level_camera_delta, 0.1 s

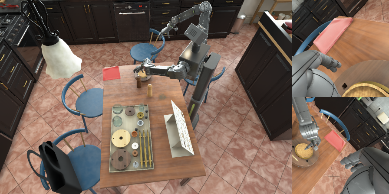R 191 1123 1568, 0 100 0, -98 0 -22, 81, tips 13 -10 103, 18 89 104, 3 90 105, -11 90 102, -24 88 86. L -87 1453 1393, -2 100 2, 100 2 -7, 81, tips 12 10 103, 20 -88 105, 5 -87 106, -8 -34 55, -18 -33 50. Base. Camera 1516, 0 81 58, 100 0 0

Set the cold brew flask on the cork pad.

R500500500 L500500500t500500501i500499500m500498500r500500500l500500500 B500500500
